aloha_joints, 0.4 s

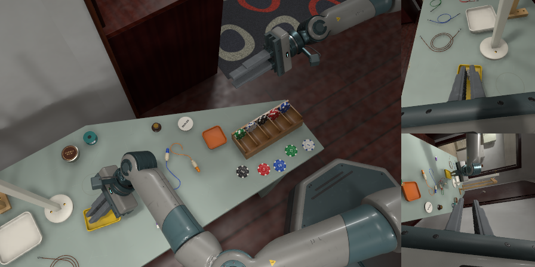R joints 83 1 -93 85 -34 7 -132, 564 375 214, -1 99 -12, 35 11 93, 22. L joints 61 82 -71 79 -138 80 96, 487 898 39, 0 71 -71, 100 0 1, 9. Torso joints 607. Camera 218 704 1007, 31 -19 -93, -53 -85 0
[1.067, 1.430, -1.246, 1.378, -2.409, 1.393, 1.670, 0.07, 1.452, 0.018, -1.616, 1.478, -0.599, 0.127, -2.311, 0.17, 0.607]

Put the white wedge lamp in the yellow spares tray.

[1.043, 1.420, -1.255, 1.366, -2.413, 1.368, 1.692, 0.19, 1.452, 0.018, -1.616, 1.478, -0.599, 0.127, -2.311, 0.17, 0.607]
